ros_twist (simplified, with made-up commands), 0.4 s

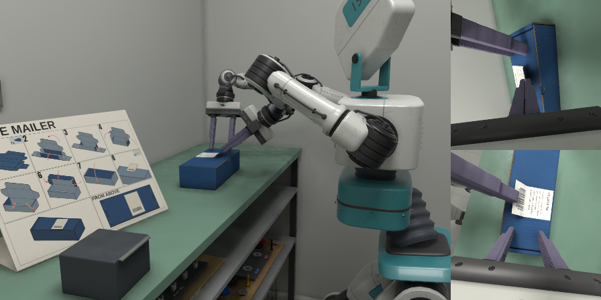R 580 -157 949, -2 35 -94, 100 8 0, 57. L 531 -81 962, 79 4 -62, -61 -4 -79, 0. Base. Camera 20 1237 1249, 35 -91 -20, -93 -36 -1

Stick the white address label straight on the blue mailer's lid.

right_twist: {linear: {x: 0.000, y: 0.000, z: 0.000}, angular: {x: 0.00, y: 0.00, z: 0.00}}
right_gripper: {position: 0.056}
left_twist: {linear: {x: -0.002, y: 0.001, z: -0.006}, angular: {x: 0.00, y: -0.01, z: 0.00}}
left_gripper: {position: 0.017}
cmd_vel: {linear: {x: 0.000, y: 0.000}, angular: {z: 0.000}}
